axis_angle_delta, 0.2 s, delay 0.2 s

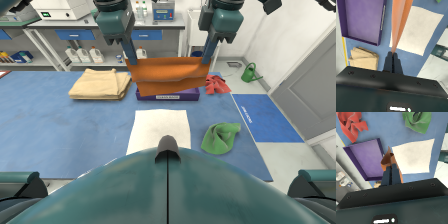R 440 -113 305, 15 6 -99, -99 0 -15, 4. L 435 103 304, 16 -6 -99, -99 0 -16, 3. Base. Head 0 52. Camera 103 0 467, 62 0 -78, 0 -100 0

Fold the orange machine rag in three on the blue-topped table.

right position: -0.4 -0.2 -7.7; rotation: -0.87 0.40 -0.29 0.3; gripper: 0.5
left position: -0.4 0.1 -7.7; rotation: 0.80 0.56 0.22 0.4; gripper: 0.4
base: 0.0 0.0 0.0
head: -0.1 0.0
